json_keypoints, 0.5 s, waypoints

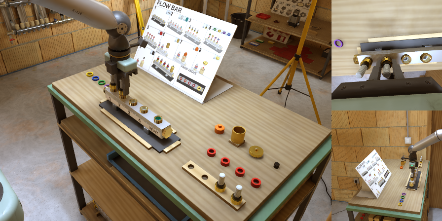R 558 71 122, 0 0 -100, 3 -100 0, 27. Base. Camera 84 -653 668, 55 59 -59, 74 -67 2
{"arm": {"points": [558.3, 71.0, 242.5, 557.5, 94.2, 122.4, 558.8, 47.6, 122.5]}, "base": [0.0, 0.0, 0.000]}

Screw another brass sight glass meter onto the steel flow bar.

{"arm": {"points": [558.3, 70.9, 242.4, 557.4, 99.7, 122.4, 559.0, 42.0, 122.5]}, "base": [-0.1, 0.4, 0.000]}
